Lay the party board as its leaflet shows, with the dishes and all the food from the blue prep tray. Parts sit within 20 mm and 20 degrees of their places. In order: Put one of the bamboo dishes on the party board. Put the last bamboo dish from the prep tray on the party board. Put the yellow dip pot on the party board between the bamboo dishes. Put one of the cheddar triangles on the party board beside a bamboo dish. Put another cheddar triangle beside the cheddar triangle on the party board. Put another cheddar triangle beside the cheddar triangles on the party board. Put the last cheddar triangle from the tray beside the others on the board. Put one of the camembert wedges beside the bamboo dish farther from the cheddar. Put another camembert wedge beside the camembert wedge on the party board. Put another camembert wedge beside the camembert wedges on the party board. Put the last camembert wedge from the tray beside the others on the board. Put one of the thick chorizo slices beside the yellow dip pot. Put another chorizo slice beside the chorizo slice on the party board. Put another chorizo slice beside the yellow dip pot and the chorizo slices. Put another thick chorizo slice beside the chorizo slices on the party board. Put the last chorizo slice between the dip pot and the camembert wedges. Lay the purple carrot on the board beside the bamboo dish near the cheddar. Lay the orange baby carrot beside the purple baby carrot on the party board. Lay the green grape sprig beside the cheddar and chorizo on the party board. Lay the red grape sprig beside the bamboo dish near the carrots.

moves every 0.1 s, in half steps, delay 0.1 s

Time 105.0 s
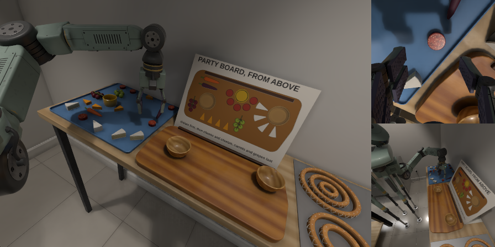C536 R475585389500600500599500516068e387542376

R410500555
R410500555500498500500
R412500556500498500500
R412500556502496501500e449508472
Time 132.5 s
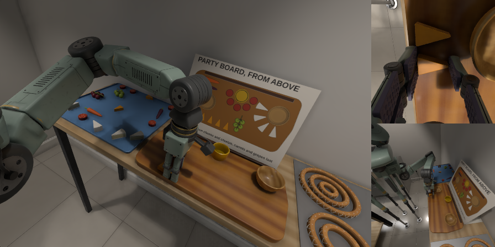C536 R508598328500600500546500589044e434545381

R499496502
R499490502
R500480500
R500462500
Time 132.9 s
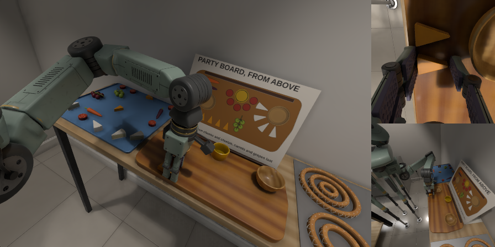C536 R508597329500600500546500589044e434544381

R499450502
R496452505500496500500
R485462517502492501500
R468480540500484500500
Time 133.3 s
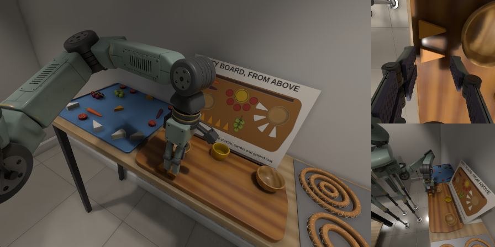C536 R507588329500600500545500589044e433540379

R452494559500478500494
R441500574500474500500
R436500580500470500500
R432500583499468502500
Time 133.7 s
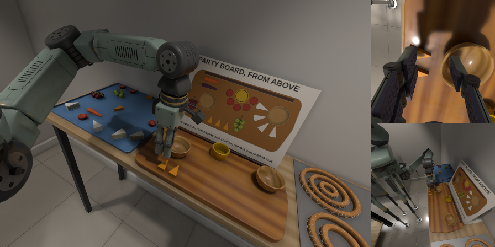C536 R498585341501600500531500595039e418540381

R432500583501468503500
R434500584502468501500
R434500584500468500500
R434500584499468502500
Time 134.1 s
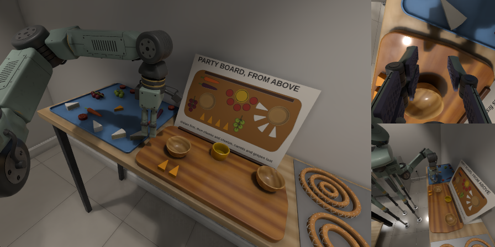C536 R481585361501600500504500600038e392545378

R434500584501468503500e424490469
R436500580502468501500e429480463
R432500583502468501500
R432500583502468501500
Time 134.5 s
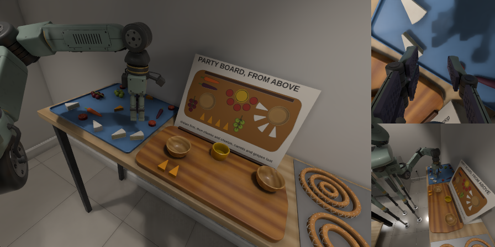C536 R468585377500600499482501598038e380543373

R435500582502470501500
R435502582502470501500
R436510580502470501500
R440526576502470501500
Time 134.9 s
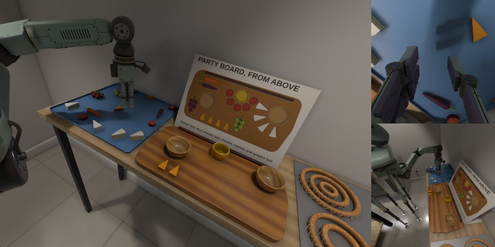C536 R453585396500600500460500592038e370545368

R452536559500476500500
R471536537500486500500
R487528518502494501500
hold
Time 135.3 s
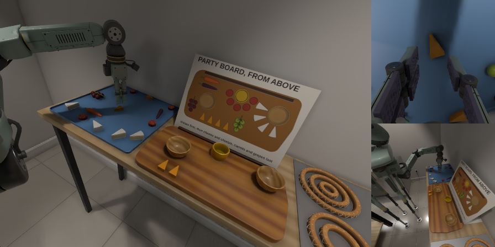C536 R443592409501600499444501583038e365549366

R499502502
R500500500
hold
hold
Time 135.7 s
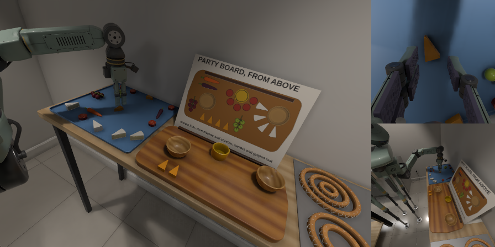C536 R442594410500600500444500583038e365550366

R502500501
R502506501
R502516501
R502528501
R500536500
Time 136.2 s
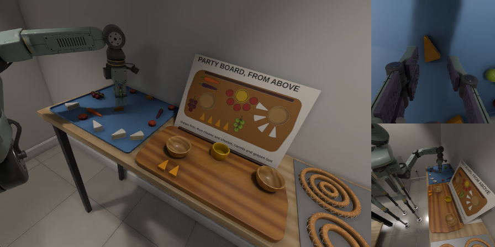C536 R442596410500600500444500583038e365551366

R500534500
R500524500
R500512500
R500504500
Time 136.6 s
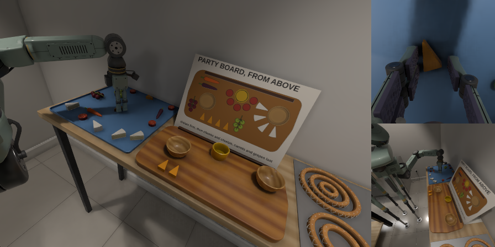C536 R442602410500600500444500583038e364554367

hold
R500500500500500500480
hold
hold
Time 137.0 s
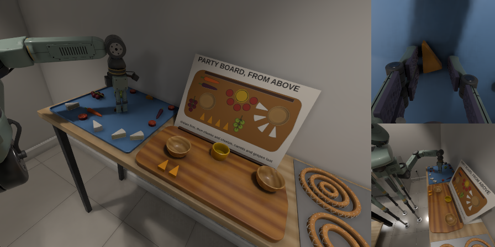C536 R442603410500600500444500583037e364554367

hold
hold
hold
R500500500500500500493
R500500500500500500504
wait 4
R500488500
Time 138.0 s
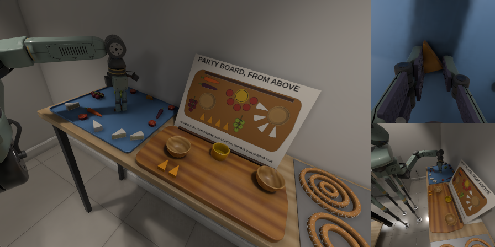C536 R442603410500600500444500583023e364554367

R504472495500504500500
R514454484500516500500
R524442472500528500500
R536438457500540500500
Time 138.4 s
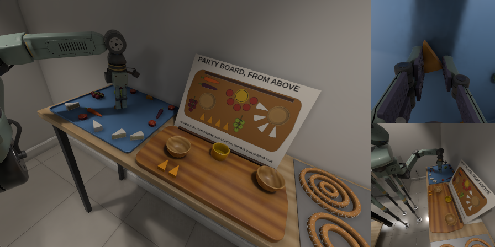C536 R444597408500600500448500585023e365551367

R542446447499548502500
R547462442499554502500e526468506
R548480441498556499500e525468503
R548492441498556499500
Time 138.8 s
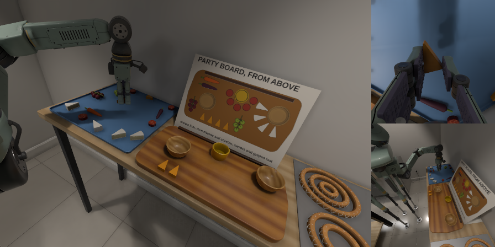C536 R453585398499600501481499598023e370545368

R547498442498554499500
R548502445498554499500
R547502442500554500500
R548500441500554500500
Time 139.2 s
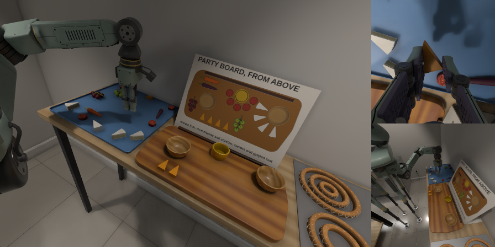C536 R464584383500600500528500596023e378544373

R549500443498554499500
R546500444498554499500
R547500442498554499500
R547500442500554500500
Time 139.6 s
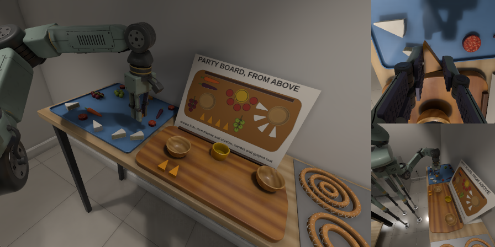C536 R474584372500600500561500580023e386545376

R546500444500554500500
R547500442498554499500
R548500441498554499500
R547500442500554500500e560480504
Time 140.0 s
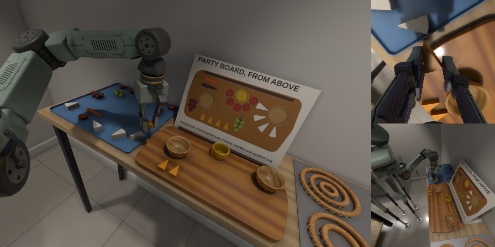C536 R484584359500600500588500548023e400546381

R549500443500554500500e558470498
R549500443498554499500e564486501
R546500444498554499500
R547502442498554499500
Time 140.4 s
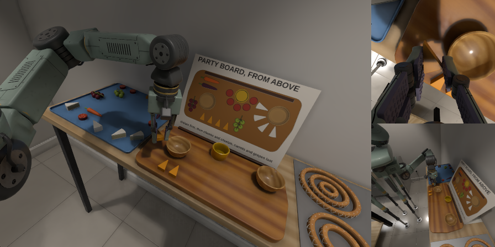C536 R496584345499600500600501503023e418542382

R547500442501552498500
R547500442501554498500
R546502444498554499500
R545508446498552499500
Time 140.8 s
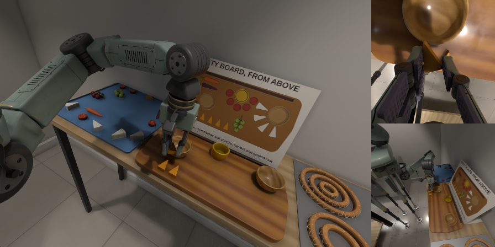C536 R505584334500600501594501467023e432543381

R545516446498550499500
R536530455500542500500
R526544468501530498500
R515548483499516497500
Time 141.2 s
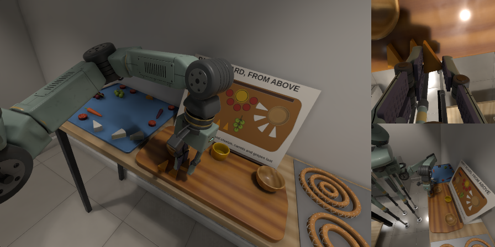C536 R515588323499600500576501435023e447547378

R504544495
R500530500
R499516502500500500500
hold
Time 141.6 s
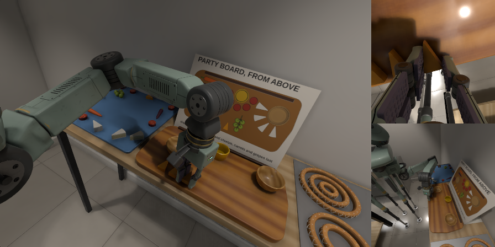C536 R517597320500600500571500430023e449552379

R500502500
hold
hold
R500502500500500500515
R500500500500500500506
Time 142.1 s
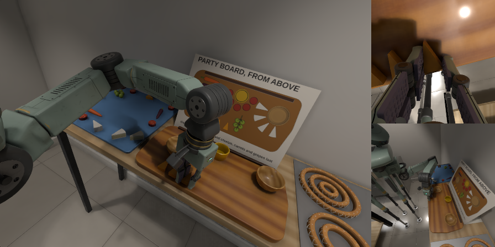C536 R517598320500600500571500430024e449552379

R500500500
hold
R500496500
R500490500
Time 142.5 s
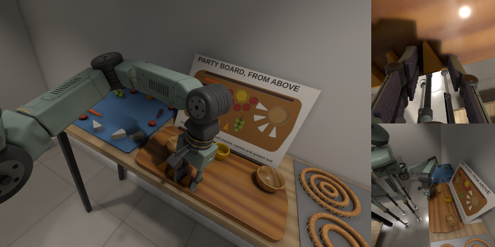C536 R516598320500600500571500430038e449552379

R499476502
R498458504
R492450518
R484452543503496499500
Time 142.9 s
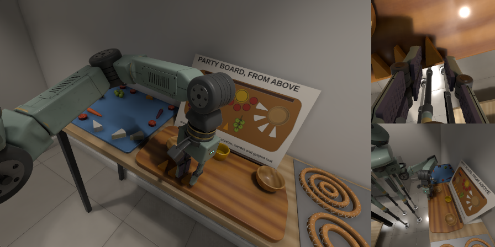C536 R516591321500600500571500430029e449549378

R475464568503494499500e438472511
R467482586504494497500e414472513
R461496597505494498516e411490516
R461500599505492498500
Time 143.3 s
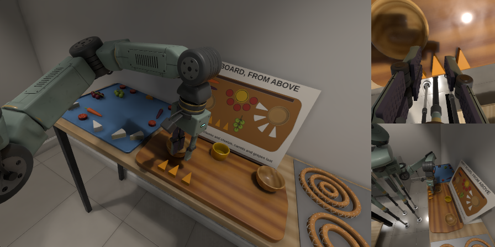C536 R510585337502600502574500433029e436544380

R462500599505492498500
R462500599505492498500e419488500
R462500599505492498500e421482494
R461500597505494498500e431500497
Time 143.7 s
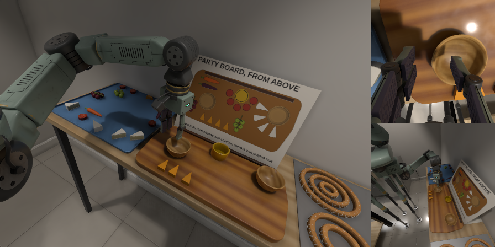C536 R501585359503600506578501437045e418545382

R462500599504494497500
R462500599505492498500
R460500600505492498500
R461500597505492498500
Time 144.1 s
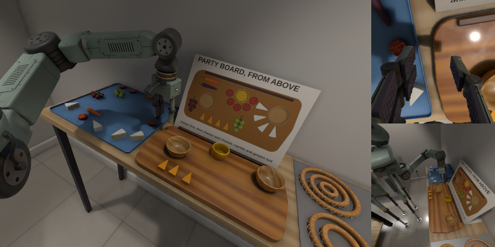C536 R493585381505600509581501441045e404547382

R462500599506492496500
R463500598506494496500
R463500598505492498500
R463500598505492498500
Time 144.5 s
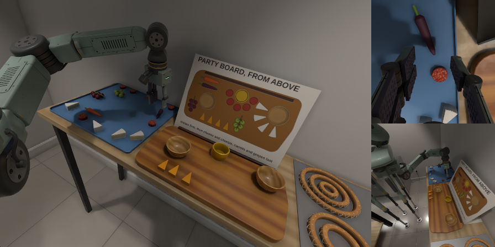C536 R483585405507599513585501447045e394550381

R462500599506492496500
R462500599504492495500
R463502598504494495500
R465504594506494496500
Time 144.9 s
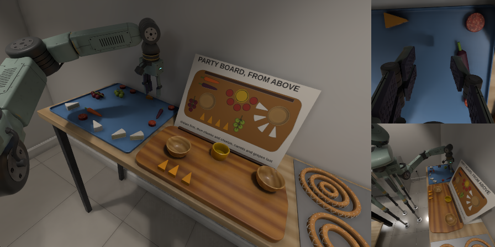C536 R475585425508599515587500451045e392552380

R470512579505494498500
R480528557505496498500
R491538533503496499500
R496534514
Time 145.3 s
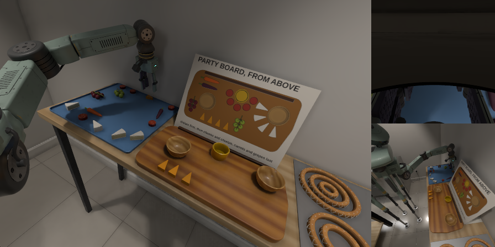C536 R469590441509598518589500455045e391555381

R501524503
hold
R501502498
hold
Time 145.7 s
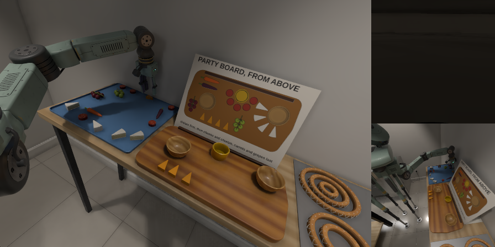C536 R469594441509598518589500455045e391557381

hold
R502500501500502500500
R502502501500504500500
R500512500502504501500
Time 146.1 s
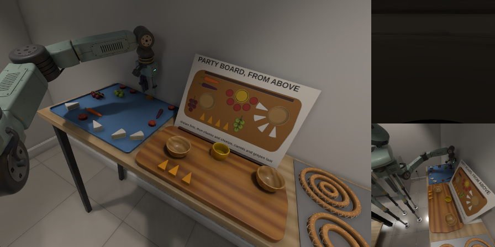C536 R469594441510598518589500454045e391557381

R500522500502504501500
R500530500
R500534500
R499526502
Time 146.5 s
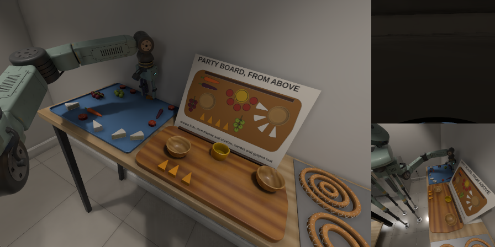C536 R469599441509598519588501452045e390559381

R499516502
hold
hold
R500500500500500500487
hold
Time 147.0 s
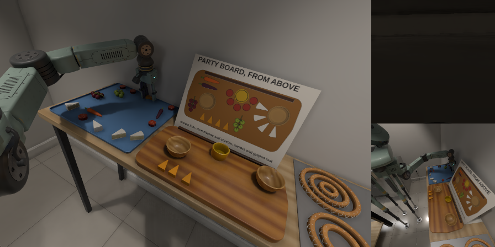C536 R469602441509598519588501452045e389561381

hold
hold
hold
hold
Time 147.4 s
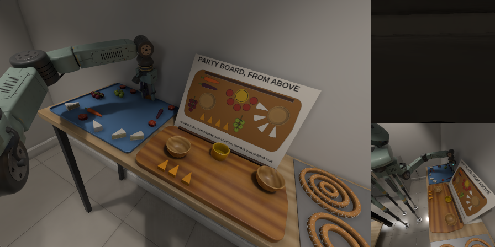C536 R469602441509598519588501452038e389561381

R501502498500500500493
hold
R500502500498500499504
hold
hold
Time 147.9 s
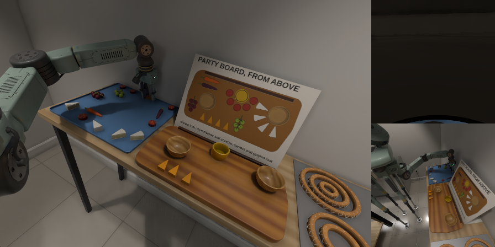C536 R469602441510598518588500452038e389561382

hold
hold
R500488500
R500472500
R500454500
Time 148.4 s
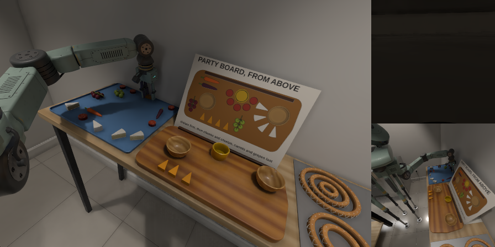C536 R469599441510598518588500452038e390559381

R503442495500498500500
R510438478500492500500
R522442457497484501500
R532460431496474500500
